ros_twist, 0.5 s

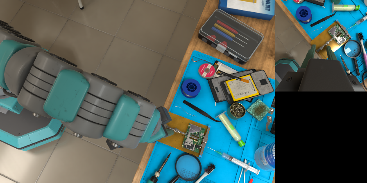R 706 -5 34, 29 31 -91, 73 -68 0, 36. Camera 695 -180 683, -13 33 -93, 92 39 1

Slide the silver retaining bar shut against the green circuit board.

twist: {linear: {x: 0.000, y: 0.000, z: 0.000}, angular: {x: 0.00, y: 0.00, z: 0.00}}
gripper: {position: 0.024}
